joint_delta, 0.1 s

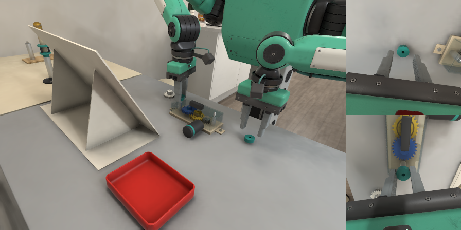R joints 119 13 -128 106 -67 55 149, 517 -26 63, 0 0 -100, 96 29 0, 25. L joints 81 53 -87 121 -97 89 72, 484 220 48, 0 -1 -100, 7 -100 1, 40. Torso joints 563. Base. Camera 960 406 354, -59 -62 -51, -74 68 3

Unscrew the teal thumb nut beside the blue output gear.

R498501502499499502488475 B500500500
